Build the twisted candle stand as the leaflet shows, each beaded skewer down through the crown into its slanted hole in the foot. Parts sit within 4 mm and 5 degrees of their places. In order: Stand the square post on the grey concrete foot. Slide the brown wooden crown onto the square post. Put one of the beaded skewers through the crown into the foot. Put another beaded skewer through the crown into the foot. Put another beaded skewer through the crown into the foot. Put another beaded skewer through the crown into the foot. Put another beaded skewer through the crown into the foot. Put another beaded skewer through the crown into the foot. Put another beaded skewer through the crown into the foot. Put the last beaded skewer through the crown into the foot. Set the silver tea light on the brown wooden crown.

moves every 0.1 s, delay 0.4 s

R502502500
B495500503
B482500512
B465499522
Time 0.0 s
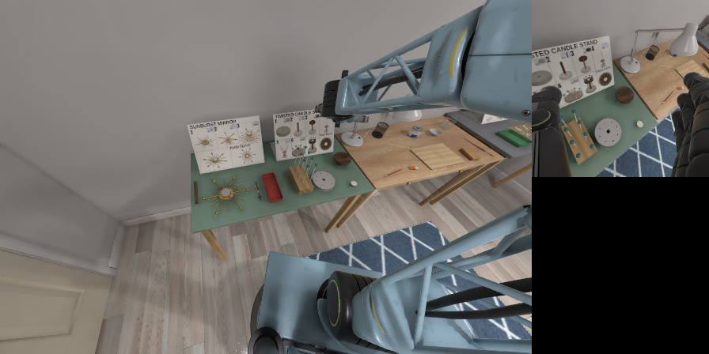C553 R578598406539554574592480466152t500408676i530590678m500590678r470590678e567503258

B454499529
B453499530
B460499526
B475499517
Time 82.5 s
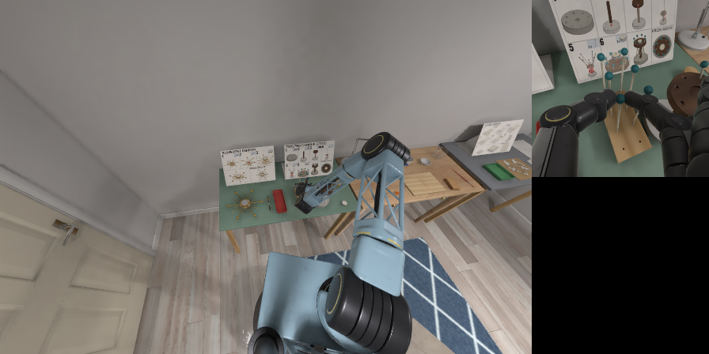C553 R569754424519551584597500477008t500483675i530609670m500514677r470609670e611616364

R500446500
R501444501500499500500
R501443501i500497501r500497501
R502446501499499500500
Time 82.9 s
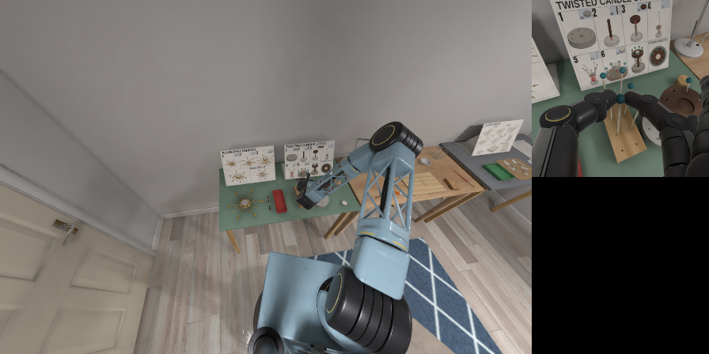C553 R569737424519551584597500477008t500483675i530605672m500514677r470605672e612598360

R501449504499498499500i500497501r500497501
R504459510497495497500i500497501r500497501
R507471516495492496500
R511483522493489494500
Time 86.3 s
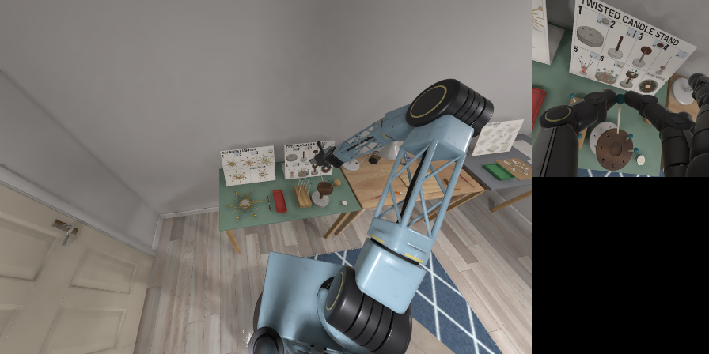C553 R586714448497574567591474533008t500483675i530595676m500514677r470595676e612565345

R503508499
R503507499
R503508498
R504509498
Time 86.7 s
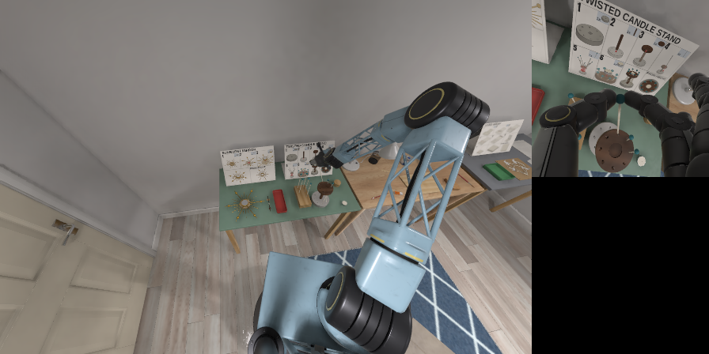C553 R587717449497574567591474533008t500483675i530595676m500514677r470595676e613568346

R506511496
R509518495
R512527493
R514534491501500500500
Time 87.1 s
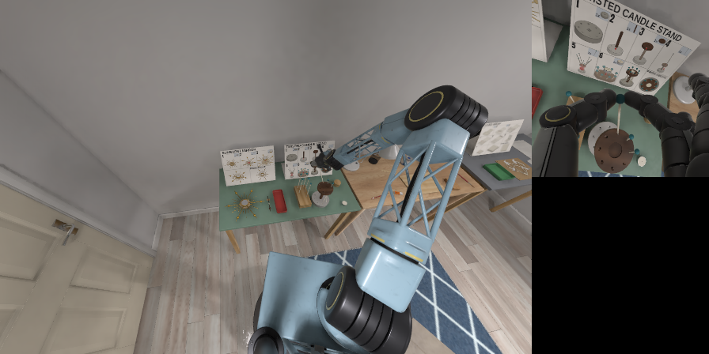C553 R587719448497574567591474533008t500483675i530595676m500514677r470595676e614569346

R515536491
R515537490
R515536490
R514537490
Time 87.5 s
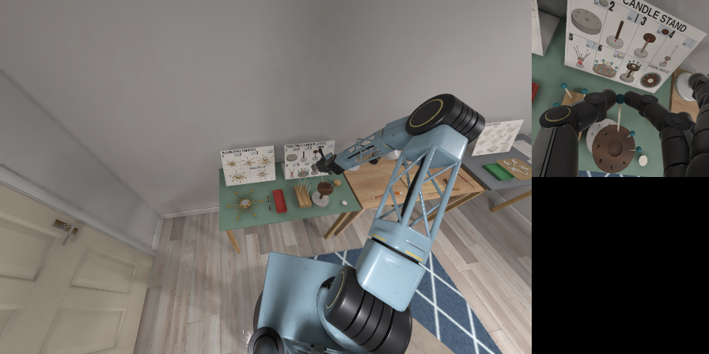C553 R592729445497574567591474533008t500483675i530595676m500514677r470595676e621578348

R514536491501500501500
R513531492
R511524493
R505513496
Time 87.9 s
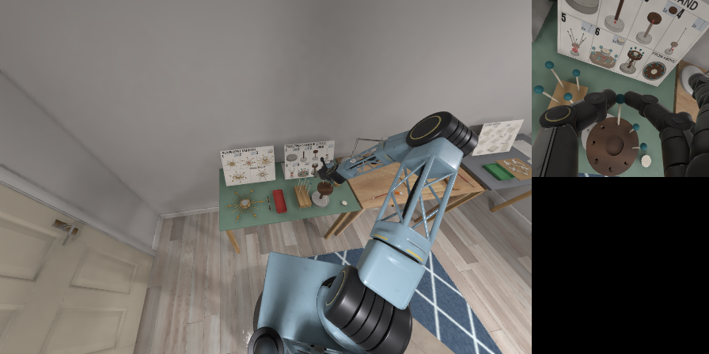C553 R597741442497574568591474533008t500483675i530595676m500514677r470595676e627588348

hold
R500501501
hold
hold
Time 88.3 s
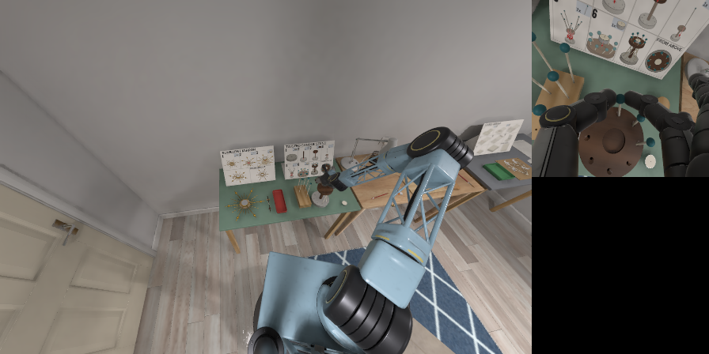C553 R601753439496573568591474533008t500483675i530595676m500514677r470595676e634600347

R501502500
R502504499
R503506499
R503507499
R502507499
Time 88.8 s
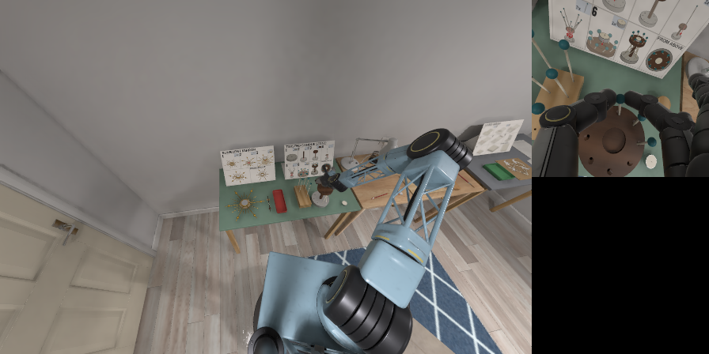C553 R601753439496573568591474533008t500483675i530595676m500514677r470595676e635601347

R502507498
R502506498
R503506499
R503506499
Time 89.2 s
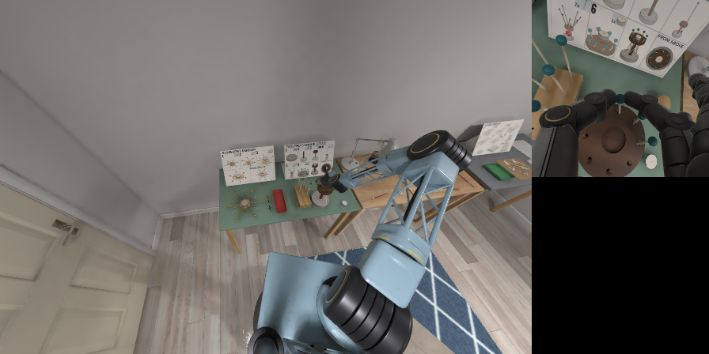C553 R602755439496573568591474533008t500483675i530595676m500514677r470595676e636602347

R502507499
R502506499
hold
hold
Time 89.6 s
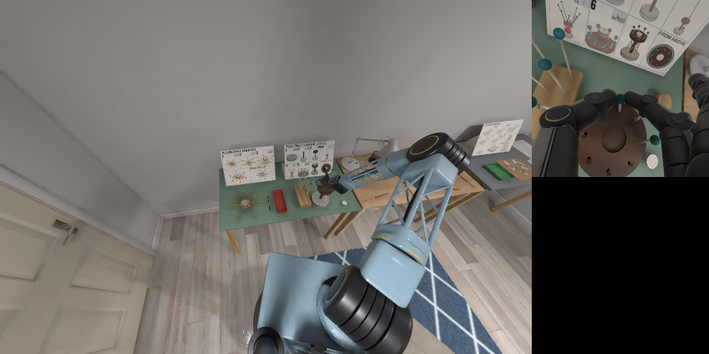C553 R603757438496573568591474533008t500483675i530595676m500514677r470595676e637604347

hold
Rt500506498m500490497
R500501500t500501500m500499500
Rt500499500m500501500
hold
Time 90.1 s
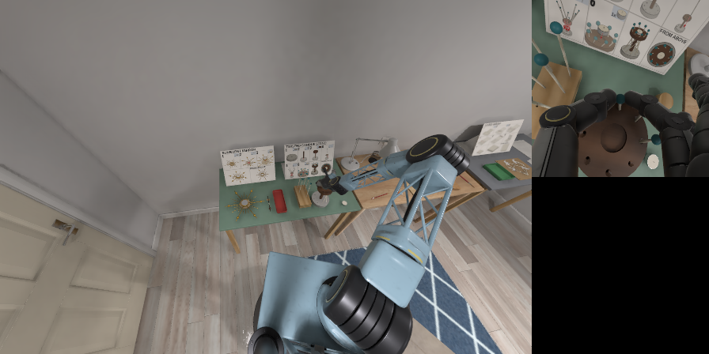C553 R603758438496573568591474533008t500483675i530595676m500514677r470595676e638606347

Rt500499499m500500499
Rt500499499m500500499
Rt500496500m500503500
Rt500496500m500503500
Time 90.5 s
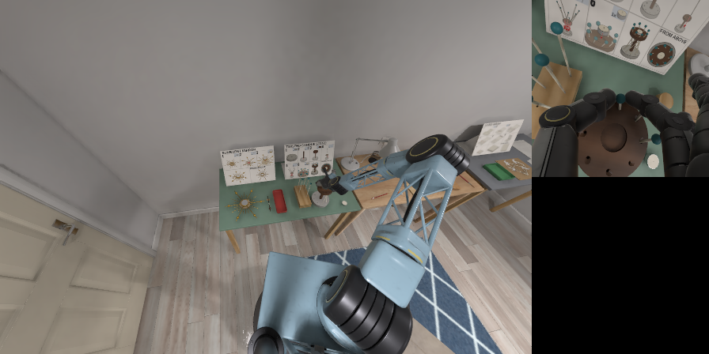C553 R603758438496573568591474533011t500482676i530595676m500516678r470595676e638606347

Rt500497500i500504498r500504498
Rt500499500i500515492m500502500r500515492
Ri500517491r500517491
Rt500499501i500516490r500516490
Ri500515489r500515489
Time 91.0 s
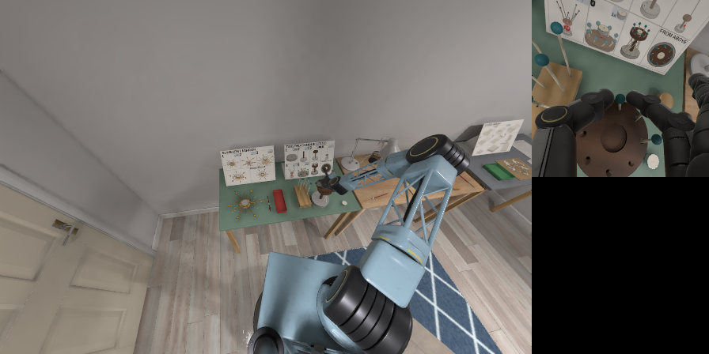C553 R603758438496573568591474533017t500478675i530595676m500519678r470595676e638606347

Ri500511491r500511491
Ri500508494r500508494
hold
R499498501i500502498r500502498
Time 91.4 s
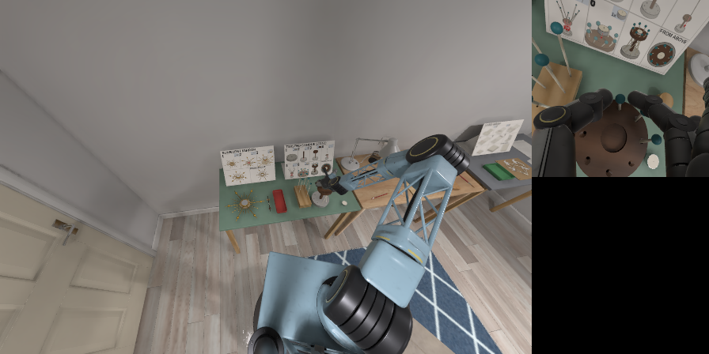C553 R603758438496573568591474533020t500477675i530612667m500520678r470612667e638606347

R498493502
R494487503
R491482503501501501500t500499500m500502501
R486481500502504503500t500498500m500503501
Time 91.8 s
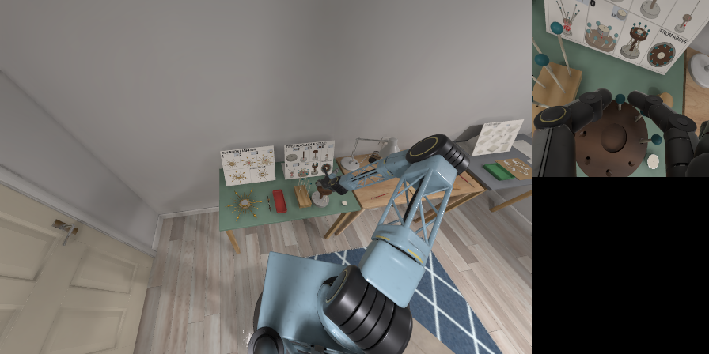C553 R603758438496573568591474533021t500476676i530624658m500520678r470624658e637606347

R483483495503507505500
R479487490505510507500m500501500
R478491486506513509500
R476494484507514510500
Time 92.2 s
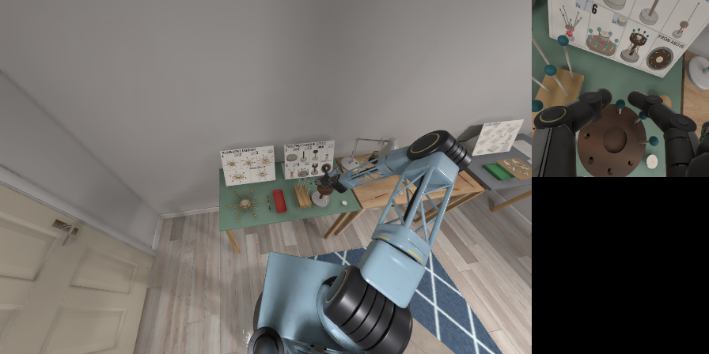C553 R601753439496573569591474532021t500476676i530624657m500521678r470624657e636602347

R477494484508515510500
R477496484508514509500
R478498485507513509500
R482502488506511508500
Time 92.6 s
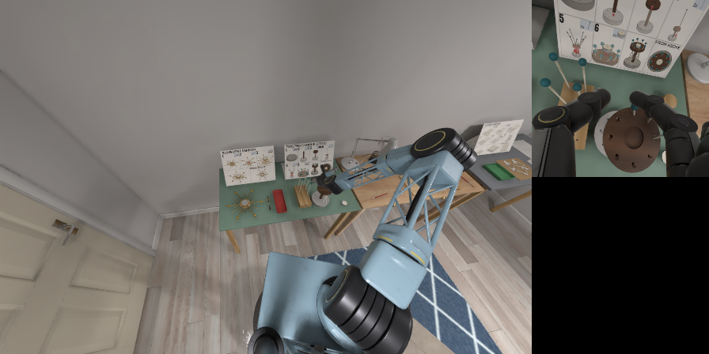C553 R593747435499569573597482518025t500475676i530624657m500523678r470624657e637600346

R487505491505508506500
R493508495503505503500
R498508498
hold
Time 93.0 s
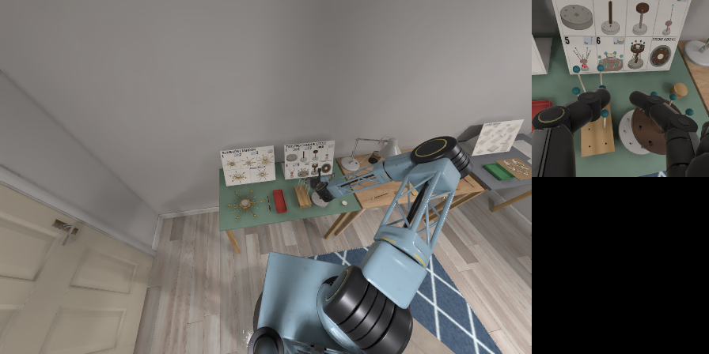C553 R584744428505562578600494498025t500475676i530624657m500523678r470624657e640607345

hold
R500501500
hold
hold
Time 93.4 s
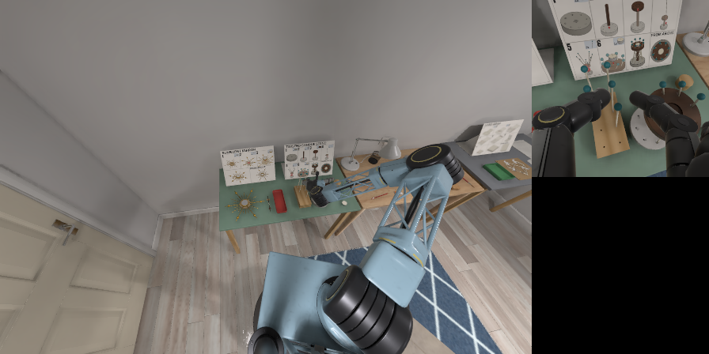C553 R580746426509559580599500489025t500475676i530624657m500523678r470624657e641615345

hold
R501504500
R501508500
R500513501
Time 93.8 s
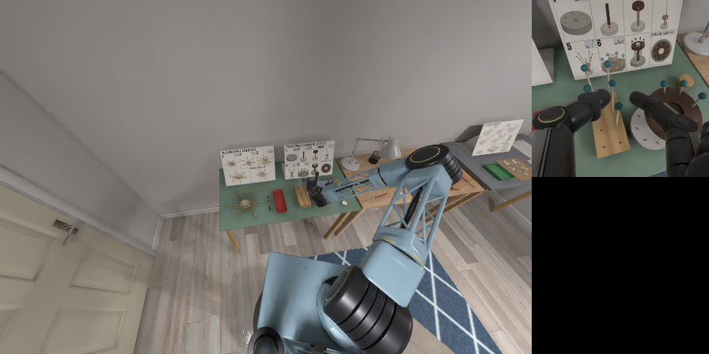C553 R580746426509559580599500489025t500475676i530624657m500523678r470624657e641615345

R500516501
R500517501
R501515501t500502500m500498500
R500512500t500504499i500499501m500495499r500499501
R500508500t500502500i500501500m500499500r500501500
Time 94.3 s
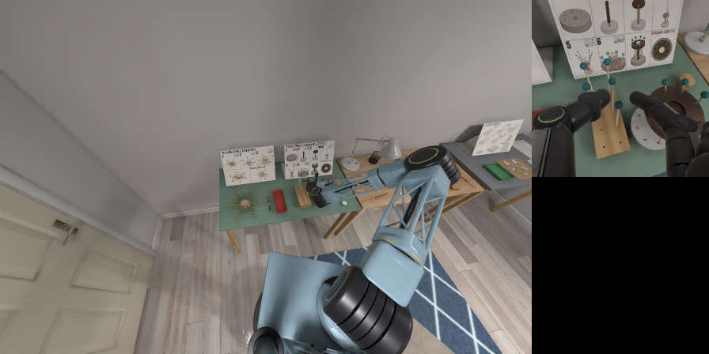C553 R580749426509559580599500490025t500475676i530624657m500523678r470624657e641617346

Rt500501500
R501502500
R501502500500500501500t500502500m500498500
Rt500505500m500495500
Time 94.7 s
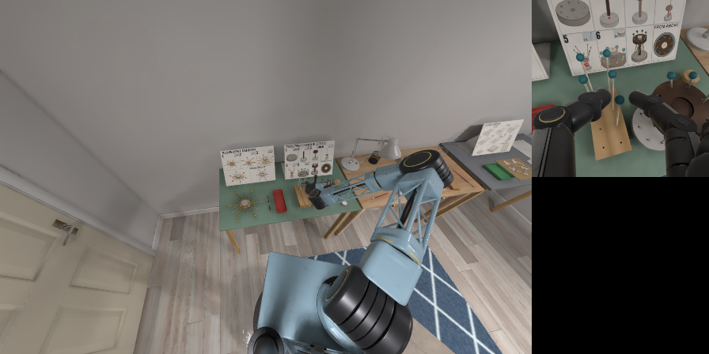C553 R580755426509559580599500489020t500477676i530624657m500520678r470624657e641623347

Rt500505500m500495500
Rt500505500m500495500
Rt500505500m500495500
Rt500501499m500498499
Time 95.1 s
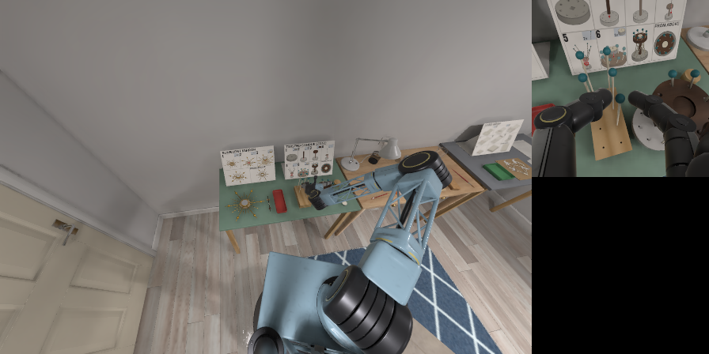C553 R580756426508559580599500489019t500478676i530625656m500520678r470625656e641624347

Rt500505498i500496503m500491496r500496503
Rt500510495i500493506m500483492r500493506
Rt500513495i500493506m500480491r500493506
Rt500513495i500492506r500492506
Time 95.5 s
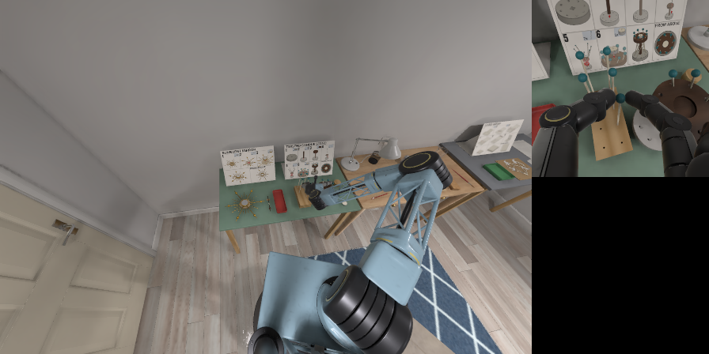C553 R580756426508559580599501489011t500482676i530625656m500516679r470625656e641624347

Ri500492506r500492506
Ri500492506r500492506
Ri500492505r500492505
Rt500508497i500492505m500487495r500492505
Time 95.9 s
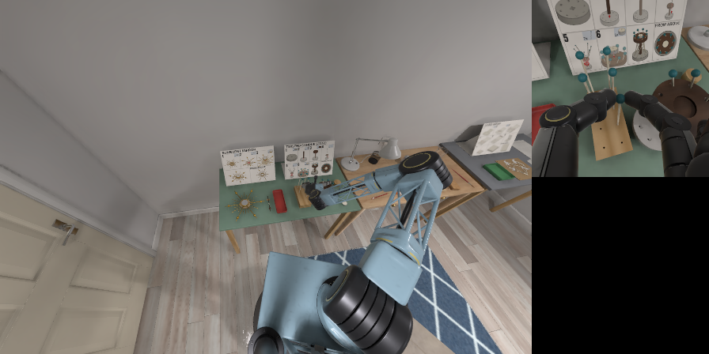C553 R580756426508559580599501489008t500483675i530618662m500514677r470618662e641624347

R500498500t500505498i500492505m500492497r500492505e502495498
R500493500i500492505r500492505e503490497
R501483500i500493504m500491497r500493504e501482497
R501473500i500496502r500496502e502470495
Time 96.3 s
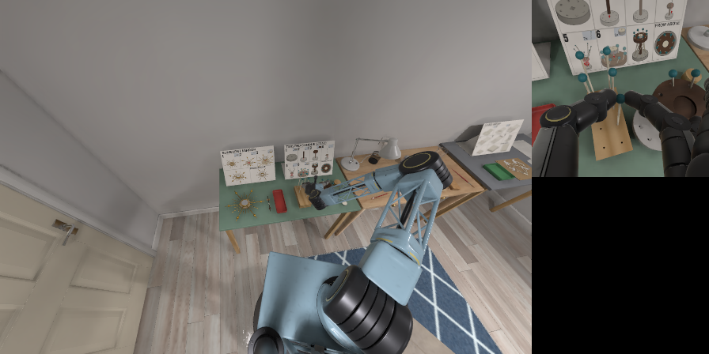C553 R580756426508559580599501489008t500483675i530608669m500514677r470608670e641624347

R500463500500499499500e500460494
R499456500500497497500e496452494
R498452500500494494500t500506498i500498500m500489496r500499500e491444494
R497450500500492491500t500508497m500487494e487439493
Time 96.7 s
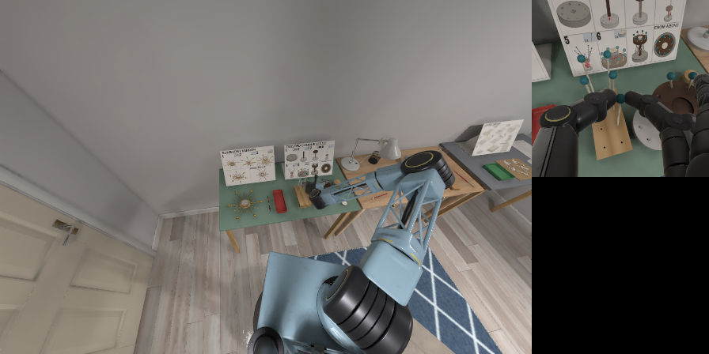C553 R580751426508559581599501489009t500483675i530599675m500515678r470599675e642618345

R496451500500489489500t500509497i500497501m500485494r500498500
R496454499500487487500t500511496m500483493r500497501
R496462499500486486500t500512495m500481492
R494472499499486486500t500512495
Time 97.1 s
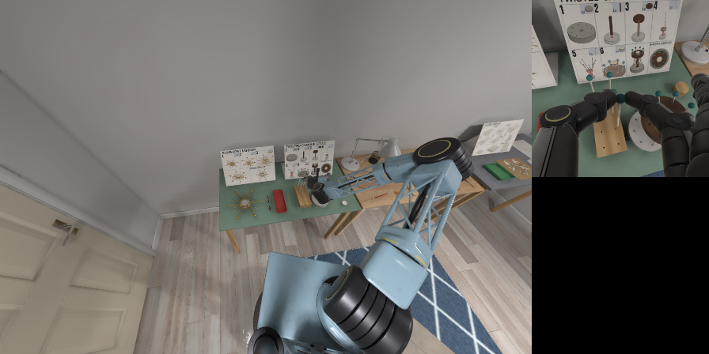C553 R580732426507558581600495495009t500483675i530597675m500515678r470597675e639598343

R493483499499487487500
R494492499500488488500
R497500499500490490500
R500505500500492492500
